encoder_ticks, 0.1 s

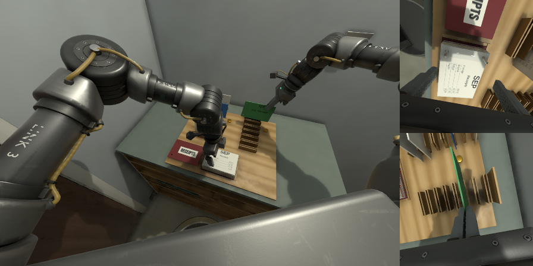R joints 113 56 -121 85 -63 23 62, 573 -444 175, 15 27 -95, 87 -50 0, 2. L joints 103 -15 -110 96 -56 3 -99, 411 -136 106, 6 -18 -98, 86 -50 14, 110. Torso joints 801. Base. Camera 126 -15 611, 62 -11 -78, -18 -98 0
3329,2686,671,3013,1330,2307,2751,2,3221,1874,791,3138,1408,2085,927,110,801,0,0,2048

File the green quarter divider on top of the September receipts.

3366,2680,683,3009,1281,2339,2752,0,3250,1893,807,3231,1415,1959,980,110,801,0,0,2048
